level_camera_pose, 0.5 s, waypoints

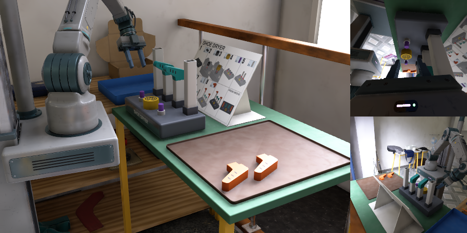R -162 353 1506, 28 81 -51, 82 8 57, 46. Base. Camera 560, -1 36 93, 100 2 0
R459588626528581449582508557046 B500500500

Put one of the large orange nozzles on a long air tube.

R468589588515592464579510560046
